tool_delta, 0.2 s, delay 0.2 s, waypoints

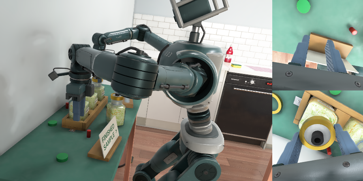R -173 333 1156, 0 100 0, 52 0 -86, 59. L -157 334 690, 0 100 0, 14 0 99, 30. Base. Camera 485, 4 31 95, 99 -11 0

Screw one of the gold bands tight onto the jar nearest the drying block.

R501500499500500506491 L500500500 B500500500
